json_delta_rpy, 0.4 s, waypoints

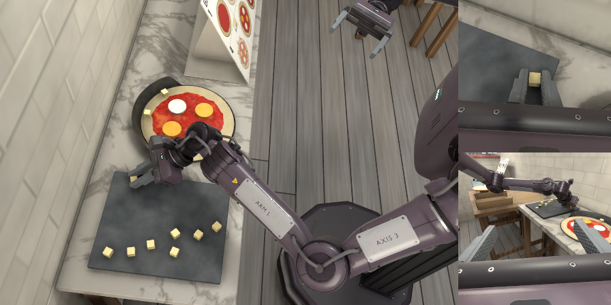R 340 -196 213, 24 97 -7, 97 -23 10, 110. L 711 303 31, 64 44 -63, 57 -82 0, 18. Base. Camera 410 675 905, 12 -52 -85, -93 -36 9

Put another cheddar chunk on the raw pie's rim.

{"right": {"position": {"x": -0.1, "y": -0.7, "z": -0.1}, "rotation": {"roll": 0.0, "pitch": -0.1, "yaw": 0.0}}, "left": {"position": {"x": 0.0, "y": 0.2, "z": 1.3}, "grip": 0.10}, "base": {"forward": 0.0, "left": -0.1, "turn_left": 0.0}}
